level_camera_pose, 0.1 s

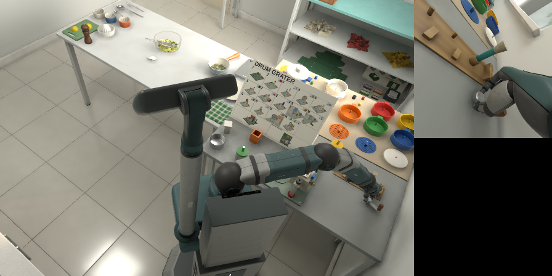R 877 1280 699, 15 96 -25, 86 0 52, 10, tips 15 29 123, 16 64 125, 7 44 63. Base. Camera 2150, 6 78 63, 100 -7 0
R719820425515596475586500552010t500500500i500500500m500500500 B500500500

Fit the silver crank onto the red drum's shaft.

R719820425530589466575500566000t501516495i502484494
